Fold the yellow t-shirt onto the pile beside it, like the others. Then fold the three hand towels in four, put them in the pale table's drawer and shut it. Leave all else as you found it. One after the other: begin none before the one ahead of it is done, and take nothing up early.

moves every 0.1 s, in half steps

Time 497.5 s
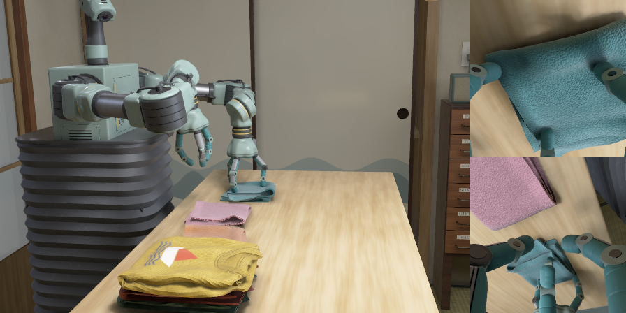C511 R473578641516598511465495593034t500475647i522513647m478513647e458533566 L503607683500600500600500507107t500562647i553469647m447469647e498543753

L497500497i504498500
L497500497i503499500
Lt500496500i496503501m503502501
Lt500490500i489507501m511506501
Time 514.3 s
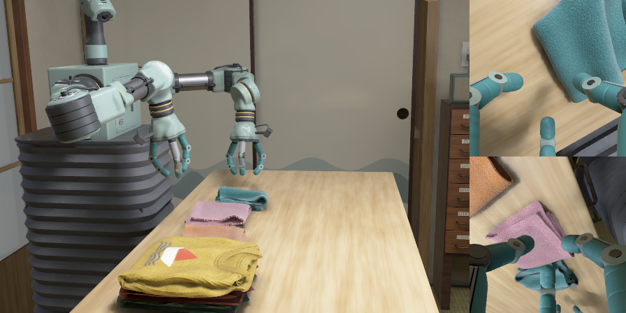C511 R460577605516598511465495593034t500475647i522513647m478513647e416532539 L504595677496598479485479403057t500537646i532482646m469482646e498530759

L494514487t500502500m498499500
L494516483i503498501
L493518484502502499500
L494518483
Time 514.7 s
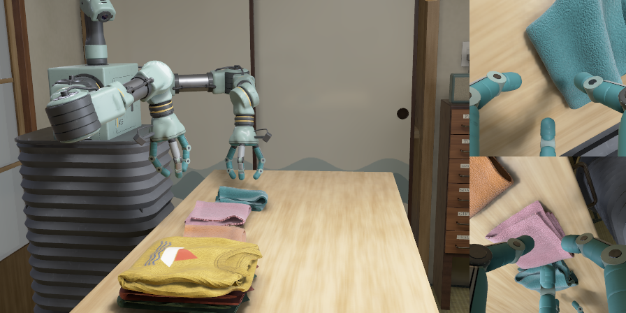C511 R460577605516598511465495593034t500475647i522513647m478513647e416532539 L503598674496598481484480403063t500540647i534480647m466480646e499531755

L493520485502504499500
L495522489
L494522492
L497522493
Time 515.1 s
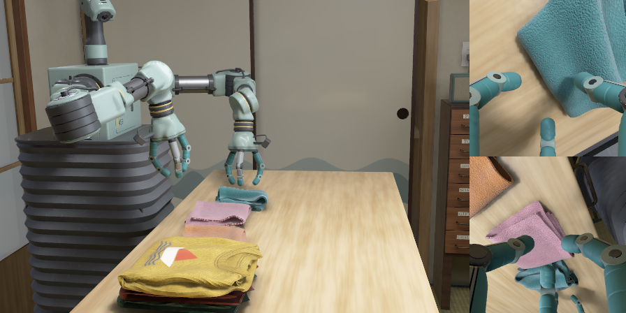C511 R460577605516598511465495593034t500475647i522513647m478513647e416532539 L503602671496598481482481403063t500540647i534480647m466480646e499534752

L498522495
L499524498
L497524499
L498520501
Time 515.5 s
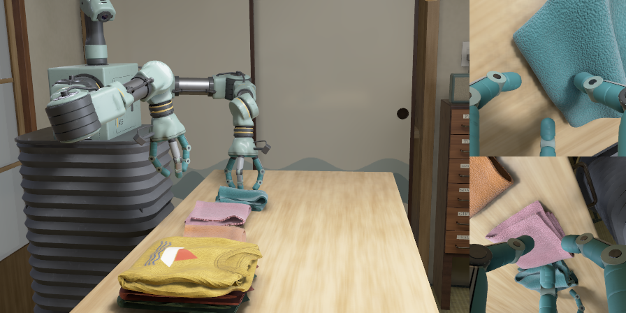C511 R460577605516598511465495593034t500475647i522513647m478513647e416532539 L503606671496598481483481403063t500540647i534480647m466480646e499536751

L497514499
hold
hold
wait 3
L499498503500502500500
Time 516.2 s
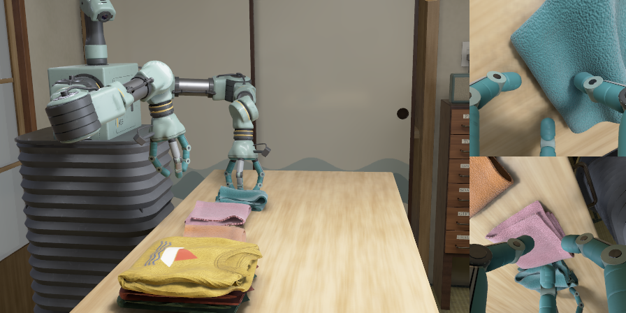C511 R460577605516598511465495593034t500475647i522513647m478513647e416532539 L503608670496598481482481403063t500540647i534480647m466480646e499538751

L499504503
L499508503499502498500
L496510502
L496508502
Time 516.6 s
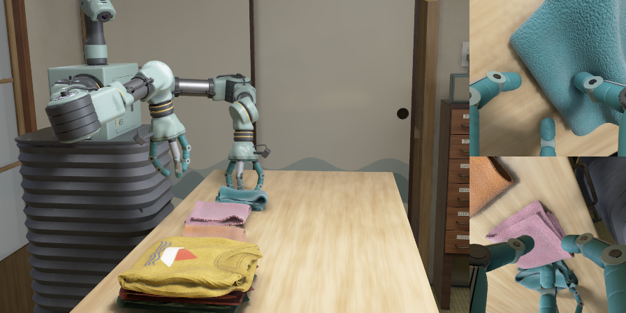C511 R460577605516598511465495593034t500475647i522513647m478513647e416532539 L503609670497598481481481404064t500540647i534480647m466480646e499538751

L498506501
L498504501
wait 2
Li501500500
Li500501500
L498502501t500496499i495503499m505503499
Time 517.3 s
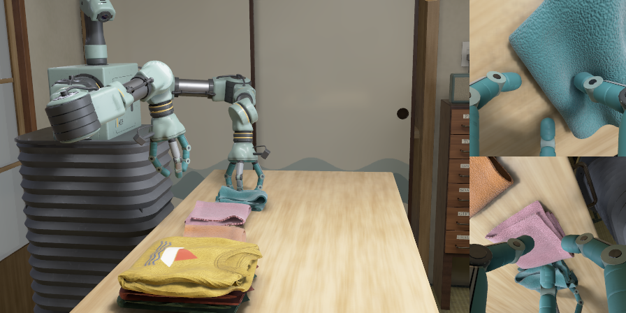C511 R460577605516598511465495593034t500475647i522513647m478513647e416532539 L503610670497598481481481404063t500540646i534480646m466480646e499539751

L497502499498500501500t500491498i489507497m511506498
L497502497496500502500t500484496i480512493m519511494
Lt500482495i480512492m520511493
L497498499496500502500t500485496i484509494m516509494
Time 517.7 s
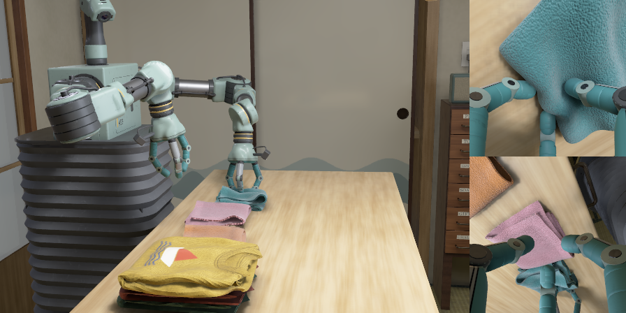C511 R460577605516598512465495593034t500475647i522513647m478513647e416532539 L502610669496598480482479404028t500526643i517491641m482490641e499540751

L497500499496500500500t500505504i510494506m491495505
L497500499496500500500t500506504i508495506m493496506
L497502497494500501500t500504503i504498504m497498504
L498502496i500500501m501500501
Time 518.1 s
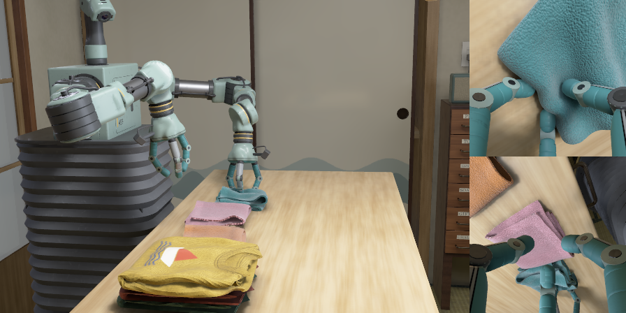C511 R460577605516598511465495593034t500475647i522513647m478513647e416532539 L502610669496597477482477404032t500526645i520488645m480488645e499541752

L498502496494500501500t500503501i503499501m498499501
L498500496494500501500t500500501i498501500m502502500
L497500497492500501500t500496500i493504498m506504498
L497500497492500501500t500491497i487507494m512508494
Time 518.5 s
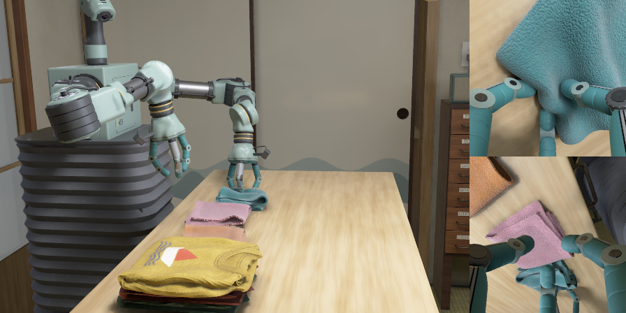C511 R460577605516598511465495593034t500475647i522513647m478513647e416532539 L502610668495596474482473405028t500524645i518489645m482489645e499542753

L497502497492500501500t500486495i483510491m517510491
L497502497t500487495
L497500497t500488495i488508493m512506494
L497500497498500501500t500488495i487508493m513507494
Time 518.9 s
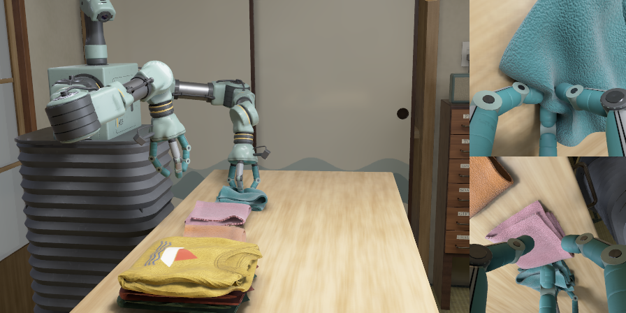C511 R460577605516598511465495594034t500475647i522513647m478513647e416532539 L502610667495595470482470406011t500518644i511493642m490495641e498544754

L498500496t500486493i484510490m515508491
L498502496t500483492i481511488m518510489
L498500496i481511487m518510488
Li480511487m519510488
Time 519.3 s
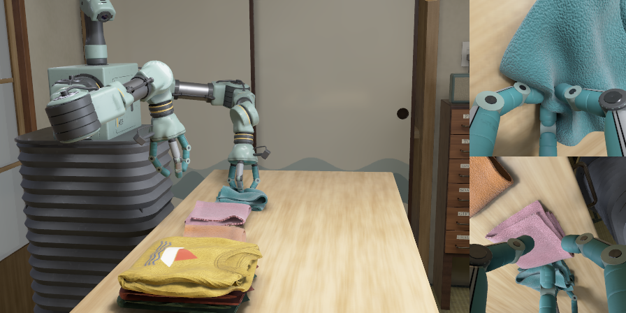C511 R460577605516598511465495593034t500475647i522513647m478513647e416532539 L502610667494595470482469407010t500517644i510494642m491495642e498544754

Lt500483491i480512486m519511487
L497502499
Lt500482491
hold
Lm520511487
hold
Li479512485
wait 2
L499496503
L500494504
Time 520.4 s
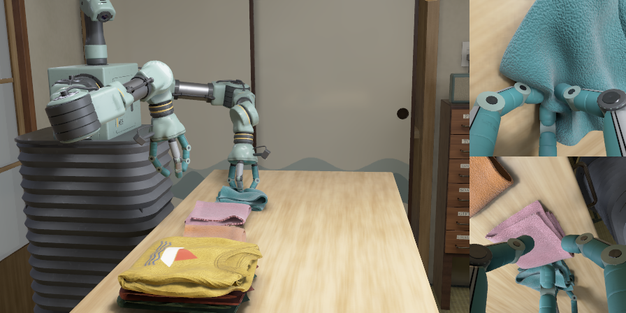C511 R460577605516598511465495593034t500475647i522513647m478513647e416532539 L502610667494595469482469407009t500516644i510494643m491495642e498544754

L499490507502502499500
L500484511504500498500t500482490
R497496503 L500478515i479512485
L501472517504500500500m520511486
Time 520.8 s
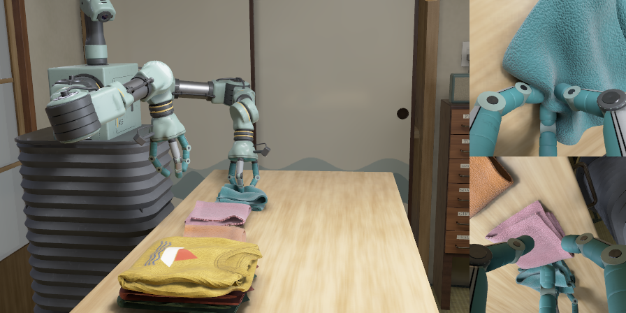C511 R460577605516598512465495594034t500475647i522513647m478513647e416532539 L502608668495596471482471406008t500516644i510495643m491495642e498542754

L501466517504500500500
L500462515506500499500
L499458513506500499500
L499458512508500499500
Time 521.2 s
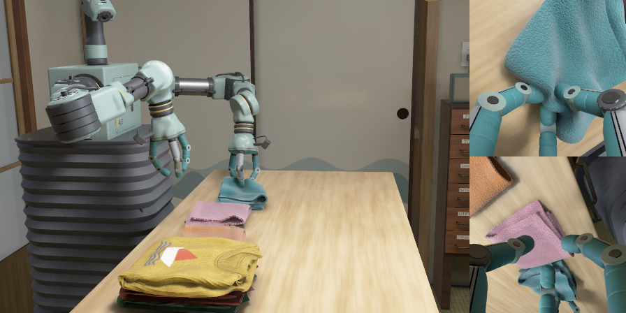C511 R460577605516598511465495593034t500475647i522513647m478513647e416532539 L503602670495596474482474405008t500516644i510495643m491495642e498537755

L499456512508500499500
L498456510510500498500
L498456510510500498500t500482490
L497454508510502498500
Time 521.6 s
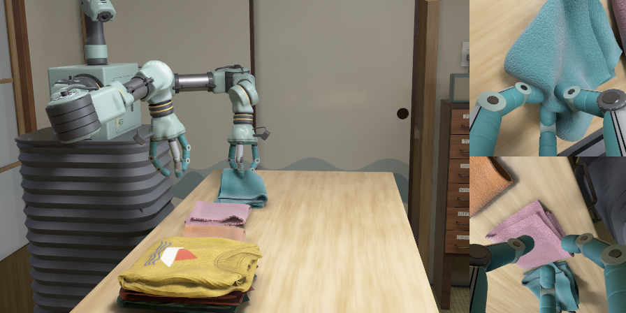C511 R460577605516598511465495593034t500475647i522513647m478513647e416532539 L503595672496598480482479404008t500516644i510495643m491495642e499531754

L497454508508502499500
L494454507508500499500
L494456507508500499500
L494456507508500499500
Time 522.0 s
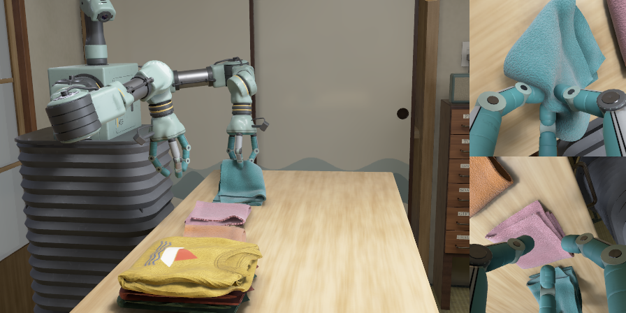C511 R460577605516598511465495593034t500475647i522513647m478513647e416532539 L502588673497599484481484403008t500516644i510495643m491495642e499524753

L494456507510500498500
L494456505508500499500
L494456505510500498500
L492456506508500499500
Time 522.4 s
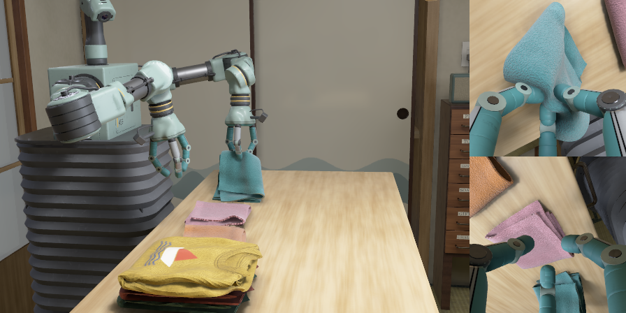C511 R460577605516598511465495593034t500475647i522513647m478513647e416532539 L501581674498599489481489402008t500516644i509495643m491495642e499518750

L492456506508500499500
L489456505508500499500
L489456505508500499500m520512486
L489456505510500498500
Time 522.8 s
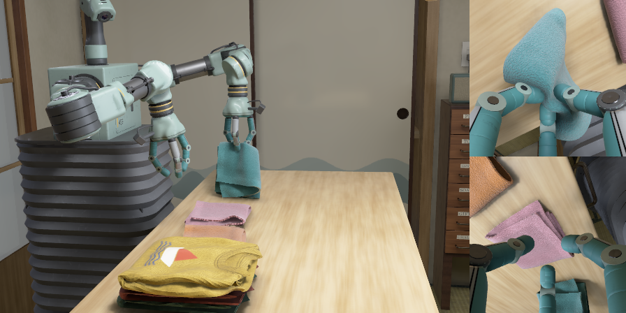C511 R460577605516598511465495593034t500475647i522513647m478513647e416532539 L500574674499600494481494402008t500516644i509495643m491495642e498512748

L489458505508500499500t500482490
L489462505508500499500i479512484
L492468506506500499500
L494472505506500499500
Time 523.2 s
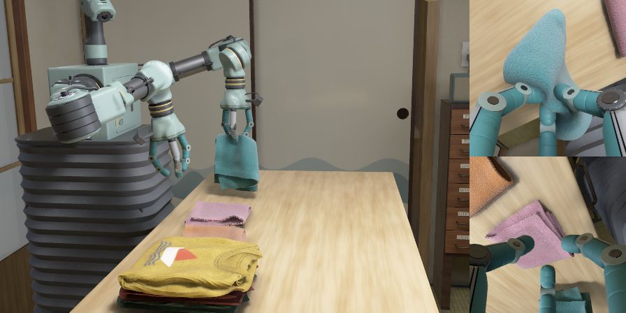C511 R460577605516598511465495593034t500475647i522513647m478513647e416532539 L499569675500600499481499402008t500515644i509494643m491495642e497506746

L495478504
L495482502
L496490502502500499500
hold
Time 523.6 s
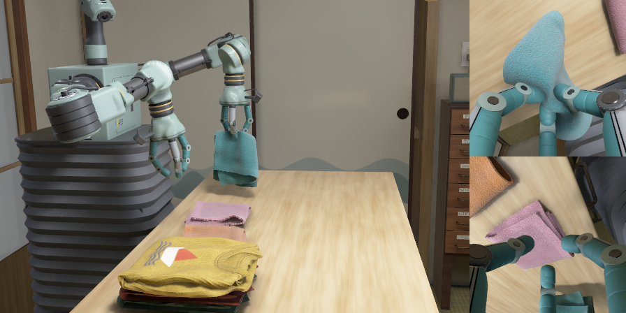C511 R460577605516598511465495593034t500475647i522513647m478513647e416532539 L498566675500600500481500402008t500515644i509494643m491495642e496504745

L499496503
hold
hold
hold
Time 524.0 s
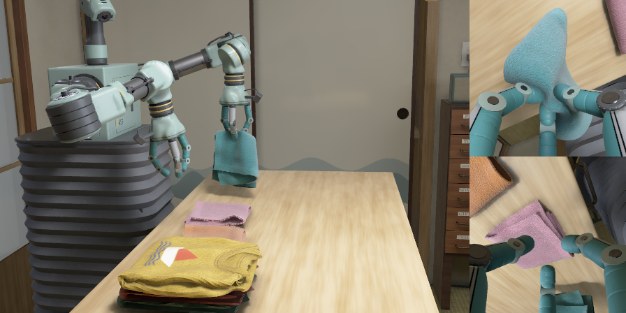C511 R460577605516598511465495593034t500475647i522513647m478513647e416532539 L499566675500600501481501402008t500515644i509494643m491495642e496503745

hold
hold
hold
hold
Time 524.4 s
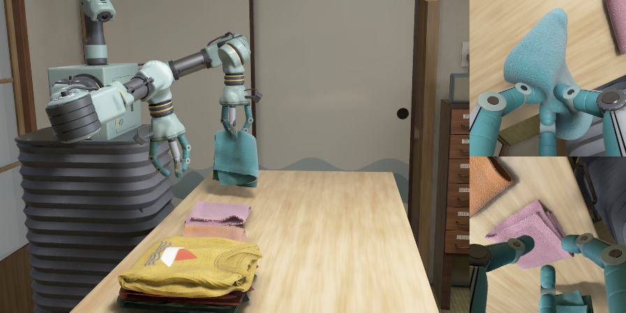C511 R460577605516598511465495593034t500475647i522513647m478513647e416532539 L499566675500600501481501402008t500515644i509494643m491495642e496503745

hold
hold
hold
hold
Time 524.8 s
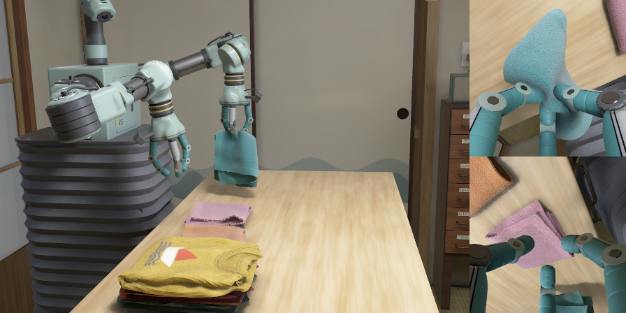C511 R460577605516598511465495593034t500475647i522513647m478513647e416532539 L499566675500600501481501402008t500515644i509494643m491495642e496503745

hold
hold
hold
hold
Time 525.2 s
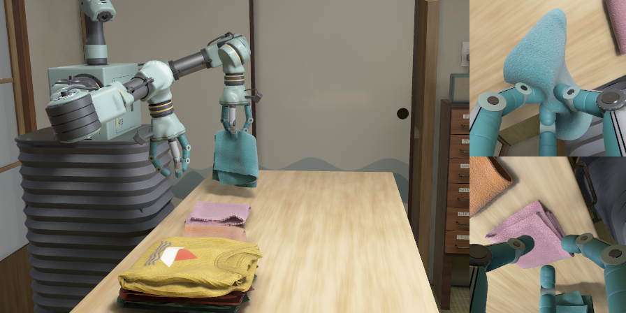C511 R460577605516598511465495593034t500475647i522513647m478513647e416532539 L499566675500600501481501402008t500515644i509494643m491495642e496503745

hold
hold
hold
hold
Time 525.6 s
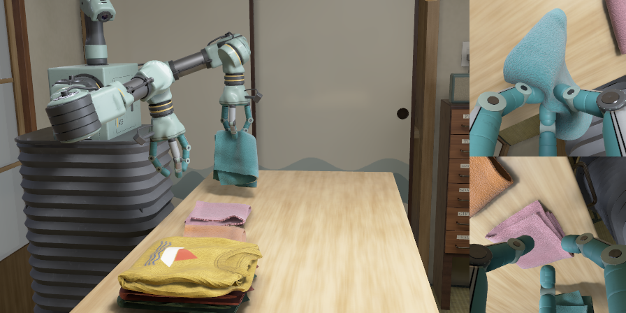C511 R460577605516598511465495593034t500475647i522513647m478513647e416532539 L499566675500600501481501402008t500515644i509494643m491495642e496503745

hold
hold
hold
hold
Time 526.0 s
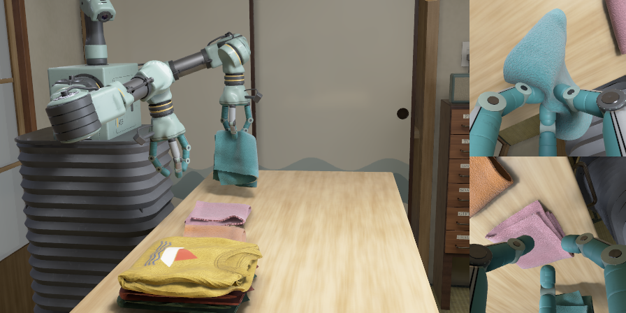C511 R460577605516598511465495593034t500475647i522513647m478513647e416532539 L499566675500600501481501402008t500515644i509494643m491495642e496503745

hold
hold
hold
hold
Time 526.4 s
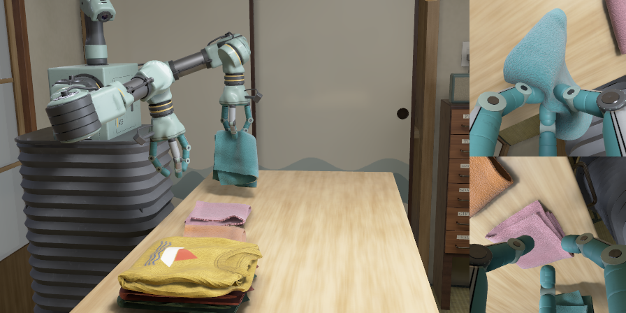C511 R460577605516598511465495593034t500475647i522513647m478513647e416532539 L499566675500600501481501402008t500515644i509494643m491495642e496503745

hold
hold
B497497500
B490489500
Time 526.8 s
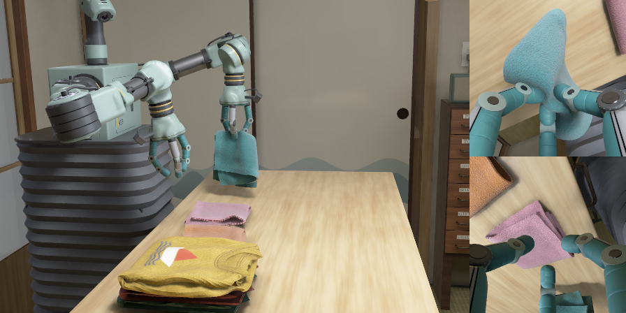C511 R459577605515598511465495593034t500475647i522513647m478513647e416532539 L498566675500600500481500402008t500515644i509494643m491495642e496503745

B480477499
B470465498
B462458498
B459455498
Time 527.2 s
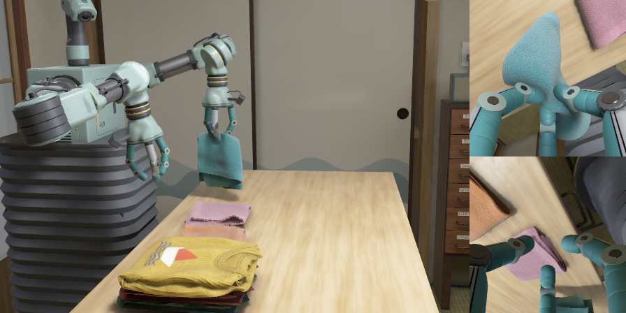C511 R444577593516598511465495594034t500475647i522513647m478513647e402532529 L483566663500600500480501402008t500515644i509494643m491495642e483503735

B461456498
B467462498
R510500507498500501500 B476472499
B487485500
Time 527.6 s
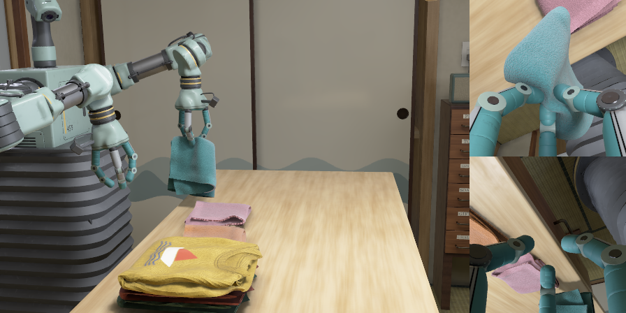C511 R428577581516598511466495594034t500475647i522513647m478513647e386532517 L468566650501600501480501402008t500515644i509494643m491495642e467504722

hold
R504496509
hold
hold
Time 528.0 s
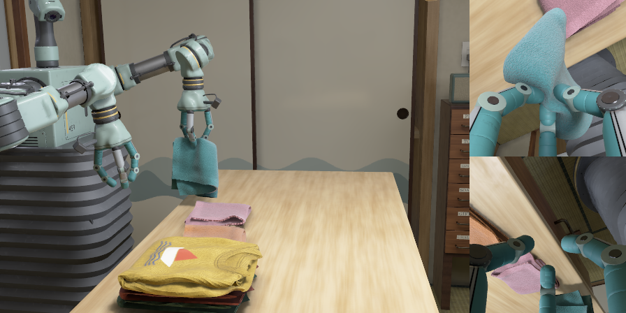C511 R430577582516598511466495594034t500475647i522513647m478513647e386532516 L469567652500600500480500402008t500515644i509494643m491495642e466504721

hold
hold
hold
hold
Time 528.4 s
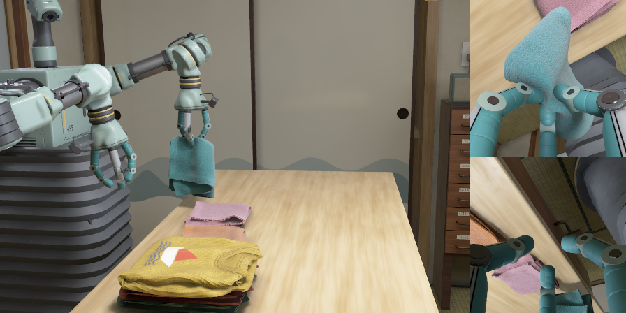C511 R429577581516598511466495594034t500475647i522513647m478513647e385532516 L468566650500600501480501402008t500515644i509494643m491495642e466503721

hold
hold
hold
hold
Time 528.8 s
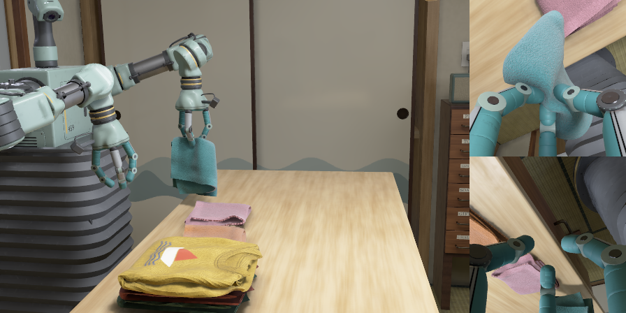C511 R429577581516598511466495594034t500475647i522513647m478513647e385532516 L468566651500600501480501402008t500515644i509494643m491495642e466503721

hold
hold
hold
hold
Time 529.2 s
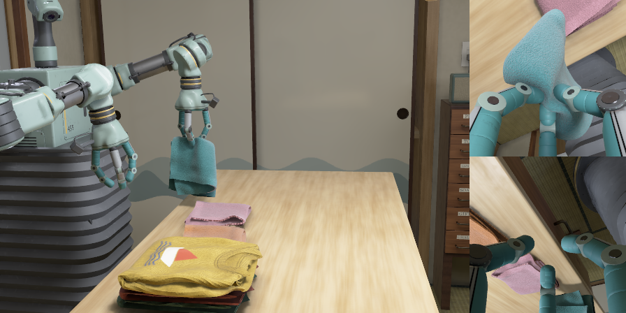C511 R429577581516598511466495594034t500475647i522513647m478513647e385532516 L468566651500600501480501402008t500515644i509494643m491495642e466503721

L502498505500498500500
L503498507500494500500
L507498510500490500500
L510498513498488501500
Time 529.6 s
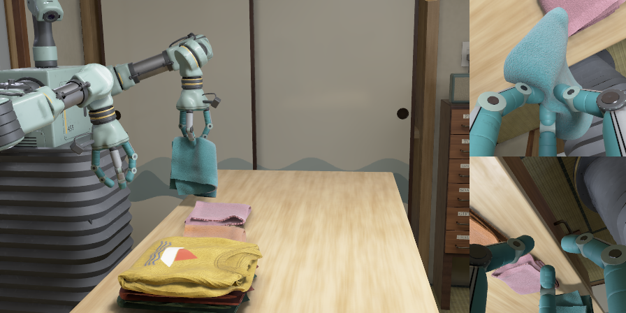C511 R429577581516598511466495594034t500475647i522513647m478513647e385532516 L469566651500600501483501401008t500515644i509494643m491495642e466503721

L513498514498486501500
L515498518497484499500
L515498519499480498500
L519498522499478498500
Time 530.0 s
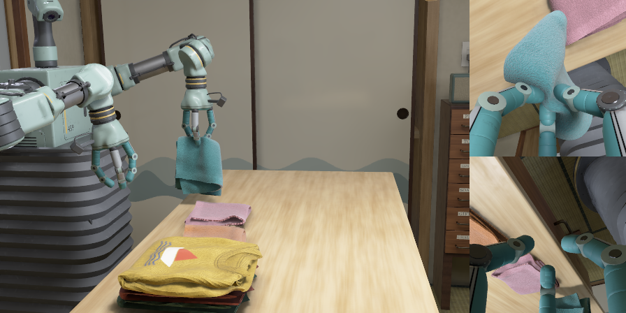C511 R429577581516598511466495594034t500475647i522513647m478513647e385532516 L472566654500600500493500400008t500515644i510495643m492495642e466504724

L521498523498474501500
L525498526498472501500
L527498530498470501500m520512486
L530498533497468499500
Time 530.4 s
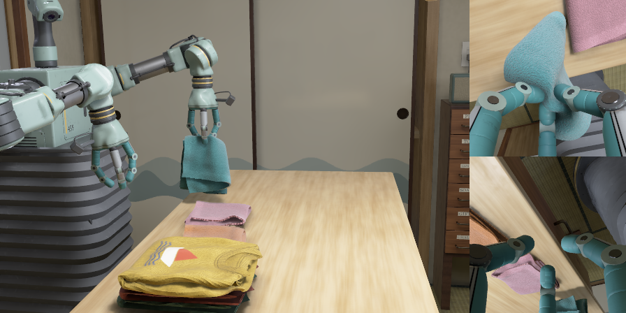C511 R429577581516598511466495594034t500475647i522513647m478513647e385532516 L476566658500600499509499400008t500515644i510495643m492495642e466505728

L531498534497464499500
L534498535497462499500
L534498535498462501500
L536498536498462501500
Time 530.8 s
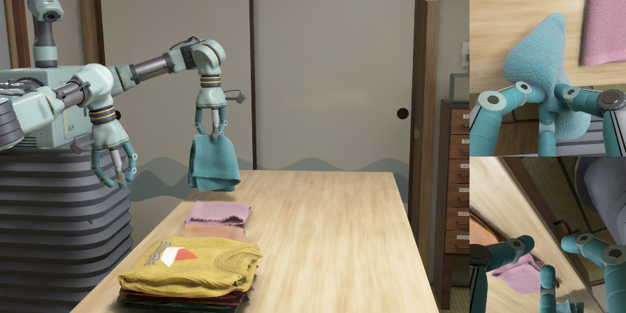C511 R429577581516598511466495594034t500475647i522513647m478513647e385532516 L482566663500600497530497405007t500515644i510495643m493495642e465507733

L535500535497460499500
L535500533497460499500
L533498529497460499500
L533498525497460499500
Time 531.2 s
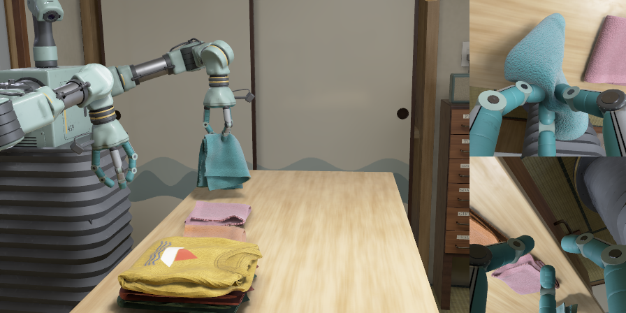C511 R429577581516598511466495594034t500475647i522513647m478513647e385532516 L488567668501600496551496414007t500515644i511496643m493495642e464508737

L534498522497460499500
L533500520497458499500
L534500517499456498500
L534502517499454498500
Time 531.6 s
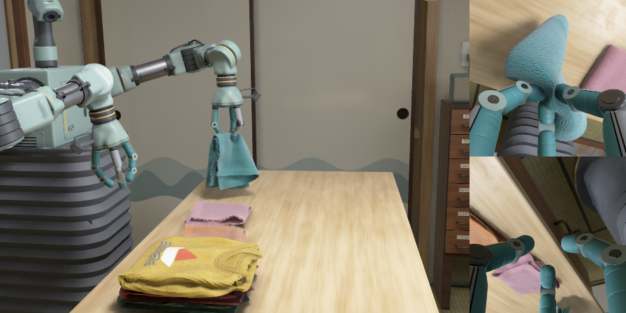C511 R429577581516598511466495594034t500475647i522513647m478513647e385532516 L494567671503600495570495429007t500515644i511496643m494495642e464509738

L535504515501452497500i477511484
L537506514499452498500
L536508512501452497500
L534508511499452498500
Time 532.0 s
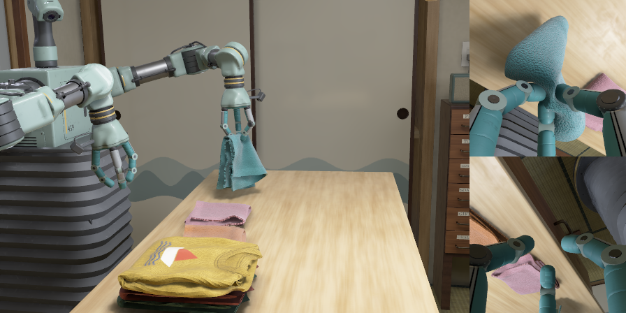C511 R429577581516598511466495594034t500475647i522513647m478513647e385532516 L501568673505600497587494450007t500515644i511496644m494495642e465511738

L528510509501452497500t500481490
L521510508499452498500
L514514507500458496500
L504518505499466494500m518513486
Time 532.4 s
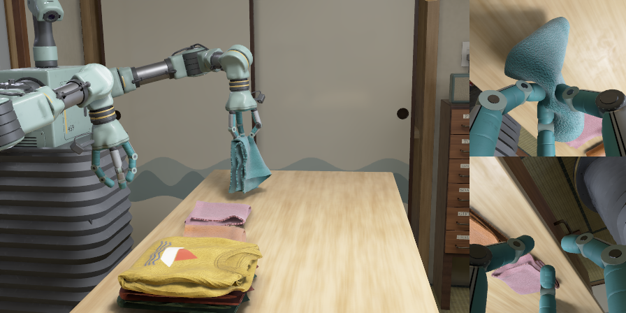C511 R429577581516598511466495594034t500475647i522513647m478513647e385532516 L505571674507600498596493475007t500515644i511496644m495494642e465513736

L492526506499478492500
L481534506498490490500i476511483
L475540507498496490500m518513485
L470540507497500488500
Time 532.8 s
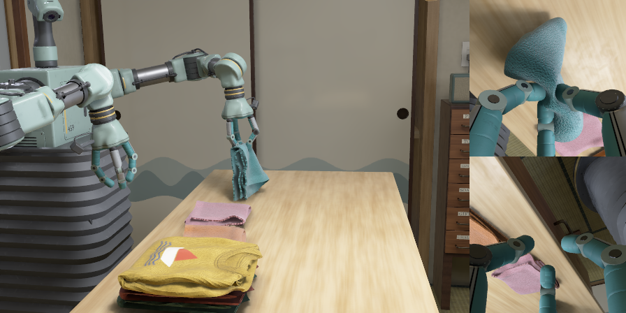C511 R429577581516598511466495594034t500475647i522513647m478513647e385532516 L503577675512599498597488481007t500515644i511497644m495494642e465517739

L468538506497500488500
L466536507497500488500
L466532507498500490500
L464532508498500490500
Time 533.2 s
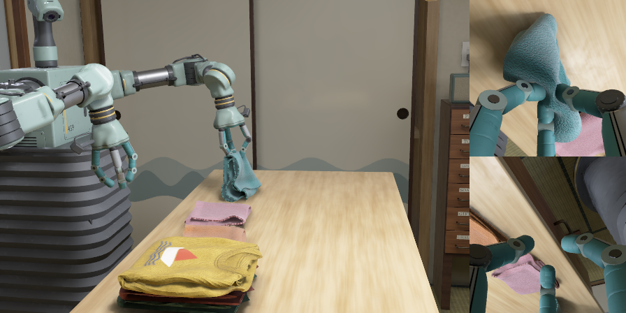C511 R429577581516598511466495594034t500475647i522513647m478513647e385532516 L497583675519598497596481482007t500515645i511497644m495494642e464521744

L464530508498500490500
L464532508498500490500
L464532508499500492500
L464532508499500492500t500481489
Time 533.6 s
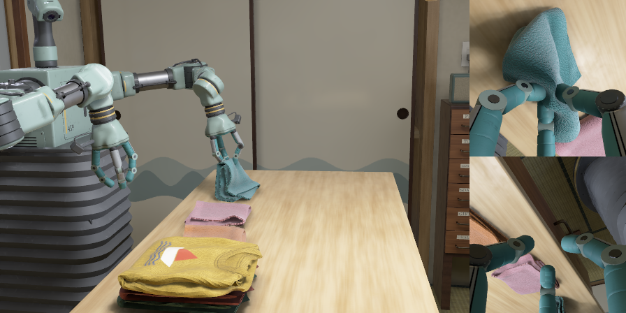C511 R429577581516598511466495594034t500475647i522513647m478513647e385532516 L492589677524597495595476482007t500515645i511497644m495494642e463525747

L464532508499500492500
L464532508
L465532509498500495500
L465532509498500495500
